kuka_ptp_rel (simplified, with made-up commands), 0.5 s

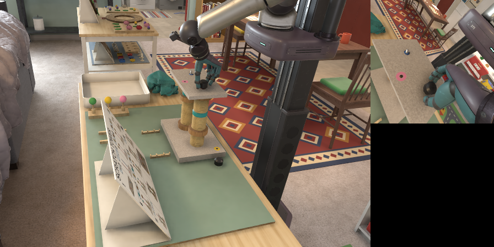R joints -63 72 -58 105 44 77 131, 366 72 314, 0 0 -100, -87 -50 0, 46, tips 15 15 124, 24 77 126, 6 76 125, -10 41 61, -22 40 55. Torso joints 953. Base. Camera 795 1062 773, -30 -81 -51, -95 31 8

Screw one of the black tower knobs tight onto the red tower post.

PTP_REL {A1 -14.21, A2 -6.65, A3 4.06, A4 16.76, A5 -11.54, A6 -39.91, A7 -33.63}
GRIP(44.5)
SET_thumb({thumb_x 0.2, thumb_y 1.0, thumb_z 0.0})
SET_ring({ring_x 0.1, ring_y 0.2, ring_z 2.0})
SET_little({little_x -0.4, little_y -0.5, little_z 2.0})
